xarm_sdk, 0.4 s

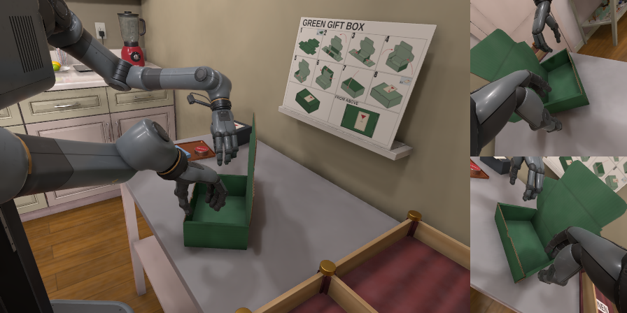R 495 -47 126, 4 4 -100, 81 58 6, 40, tips 16 18 124, 26 75 125, 6 75 125, -15 75 121. L 532 209 130, 1 -4 -100, -27 96 -4, 65, tips 16 -6 125, 27 -89 126, 6 -86 125, -15 -69 117. Base. Camera 559 -601 529, 2 89 -45, 100 0 4
right.set_servo_cartesian([495.4, -46.8, 125.9, 176.6, -0.3, 125.4])
right.set_gripper_position(357)
right.move_thumb(16.5, 18.4, 123.7)
right.move_index(26.1, 75.4, 124.8)
right.move_middle(5.6, 75.0, 124.7)
right.move_ring(-15.1, 74.9, 121.0)
left.set_servo_cartesian([531.6, 209.1, 129.9, -177.5, 0.2, -164.0])
left.set_gripper_position(579)
left.move_thumb(16.2, -5.9, 124.6)
left.move_index(27.4, -89.1, 125.6)
left.move_middle(5.6, -86.3, 125.3)
left.move_ring(-14.7, -69.3, 117.2)
base.move(0.0, 0.0, 0.0)

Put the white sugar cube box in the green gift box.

right.set_servo_cartesian([495.5, -46.9, 125.8, 176.6, -0.3, 125.4])
right.set_gripper_position(358)
right.move_thumb(16.6, 18.4, 124.0)
right.move_index(26.5, 75.2, 124.8)
right.move_middle(5.6, 74.5, 124.8)
right.move_ring(-15.1, 74.5, 120.9)
left.set_servo_cartesian([531.6, 208.9, 129.7, -177.5, 0.2, -164.0])
left.set_gripper_position(850)
left.move_thumb(17.2, 13.2, 121.6)
left.move_index(29.4, -106.1, 123.6)
left.move_middle(5.6, -107.3, 124.3)
left.move_ring(-13.5, -40.1, 68.2)
